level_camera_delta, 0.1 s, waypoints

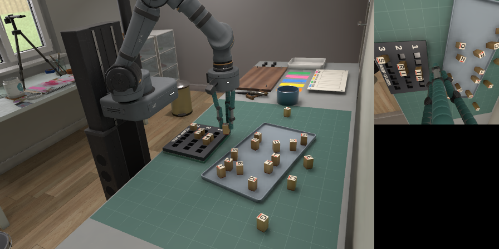R 90 454 892, 1 100 -2, 99 -1 13, 24. Base. Camera 546, -5 44 90, 99 11 0

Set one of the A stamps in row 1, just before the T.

R464499542500517501490 B500500500
